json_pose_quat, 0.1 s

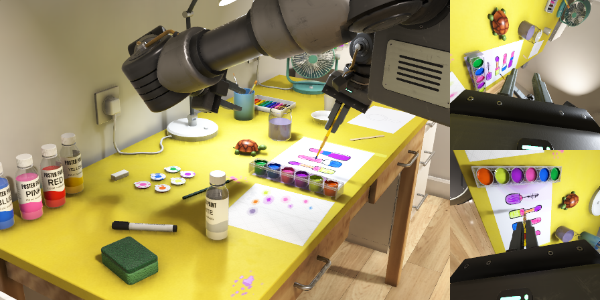R 467 -112 125, 30 17 -94, 82 46 34, 6. L 626 54 178, 5 -88 -47, 27 -44 86, 33. Camera -398 806 591, 75 -53 -40, -57 -82 1
{"right": {"position": [0.467, -0.112, 0.125], "rotation": [0.088, 0.497, 0.850, 0.149], "gripper": 0.006}, "left": {"position": [0.626, 0.054, 0.178], "rotation": [0.515, 0.846, 0.128, -0.048], "gripper": 0.033}}

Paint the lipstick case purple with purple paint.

{"right": {"position": [0.490, -0.160, 0.114], "rotation": [0.091, 0.516, 0.839, 0.148], "gripper": 0.000}, "left": {"position": [0.625, 0.054, 0.178]}}
